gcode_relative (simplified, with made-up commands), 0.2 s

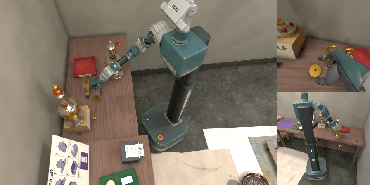R 502 -318 786, 24 28 -93, 74 -67 0, 44, tips 15 6 125, 15 87 126, 6 43 74, -10 41 66, -22 39 60. Base. Camera 638 576 2165, -26 -45 -86, -86 50 0

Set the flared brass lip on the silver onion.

G91 G1 X4.1 Y5.8 Z-13.8 A0.0 B0.0 C0.0 S43.9
